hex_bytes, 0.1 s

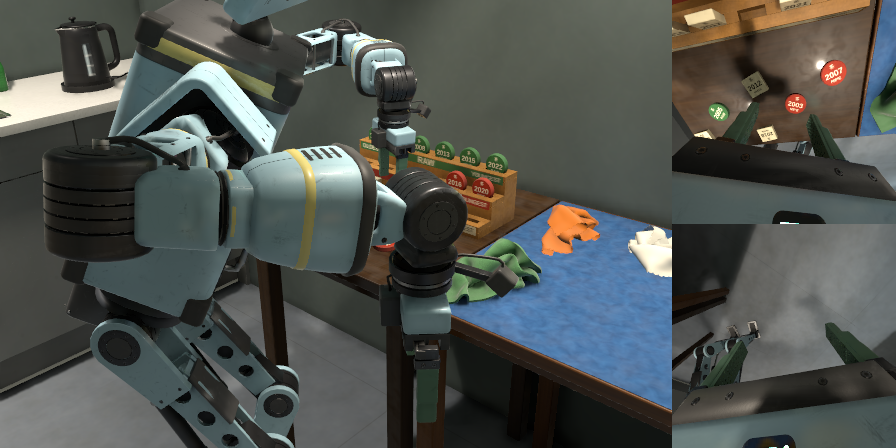R 77 485 632, 0 100 0, 0 0 -100, 110. L 102 531 1389, -3 100 6, 39 6 -92, 67. Base. Camera 1442, -2 42 91, 100 4 0

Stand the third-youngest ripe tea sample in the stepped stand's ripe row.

8008008008008008000008707AE77882C80067362E800800800
